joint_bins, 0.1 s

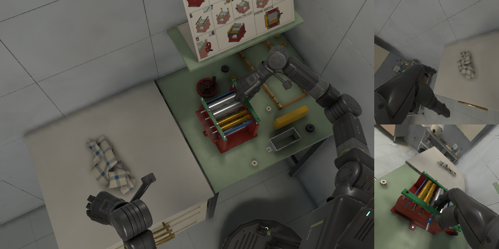R joints 23 63 0 85 93 -88 -53, 427 -459 160, 2 2 -100, 59 80 3, 8, tips 15 36 124, 23 59 125, 5 59 124, -10 43 56, -22 41 51. L joints 89 22 -47 76 49 -102 36, 596 152 387, 0 0 -100, -100 0 0, 96, tips 15 12 123, 21 -106 124, 4 -106 125, -13 -107 122, -28 -104 102. Torso joints 381. Base. Camera 310 200 1329, 22 -36 -91, -89 -45 -3

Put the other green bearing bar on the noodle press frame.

127 127 129 127 129 128 125 0 128 128 128 128 128 128 128 128 128 128 128 128 128 128 128 128 128 128 128 128 128 128 255 128 128 128 128 128 128 128 128 128 128 128 128 128 128 128 128 128 128 128
